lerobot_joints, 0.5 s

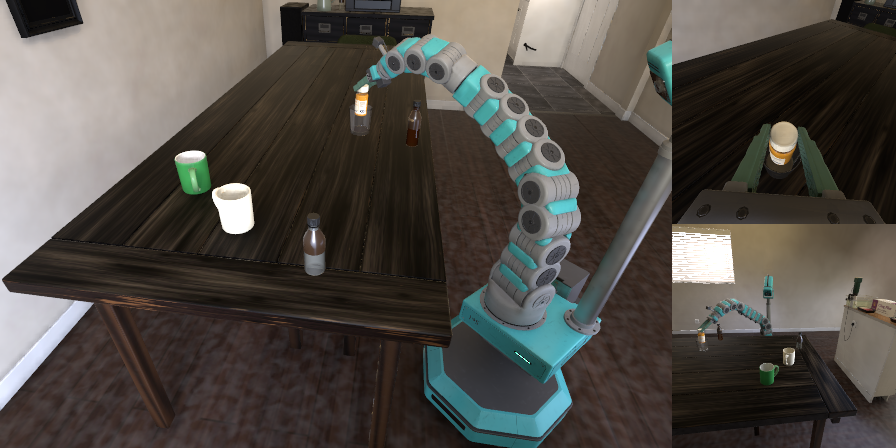R joints 15 -1 28 8 -95 23 -157, 62 -704 924, -7 -81 -58, -100 9 0, 38. Torso joints 198. Camera 939 326 1324, -49 -65 -58, -80 59 1
{"j1.pos": 15.3, "j2.pos": -1.0, "j3.pos": 27.8, "j4.pos": 8.0, "j5.pos": -94.8, "j6.pos": 23.3, "j7.pos": -156.7, "grip.pos": 47, "t1.pos": 197.8}

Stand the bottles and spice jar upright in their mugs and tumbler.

{"j1.pos": 13.5, "j2.pos": -2.0, "j3.pos": 30.6, "j4.pos": 8.5, "j5.pos": -100.1, "j6.pos": 23.5, "j7.pos": -154.7, "grip.pos": 34, "t1.pos": 197.4}
